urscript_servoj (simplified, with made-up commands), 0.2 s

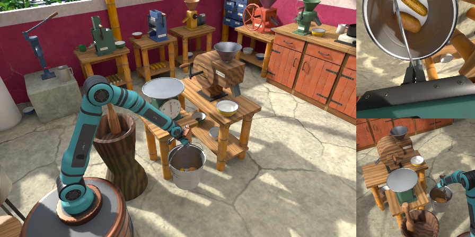R joints 34 24 117 1 12 -2, 691 -430 565, 37 -25 -89, 54 84 -1, 4. Camera -388 -944 1705, 70 38 -60, 44 -89 -4
servoj([0.5997, 0.4103, 2.0507, 0.0093, 0.2105, -0.0378])
rq_move(246)

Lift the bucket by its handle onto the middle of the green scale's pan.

servoj([0.6005, 0.3158, 2.0126, 0.0064, 0.3388, -0.0352])
rq_move(255)
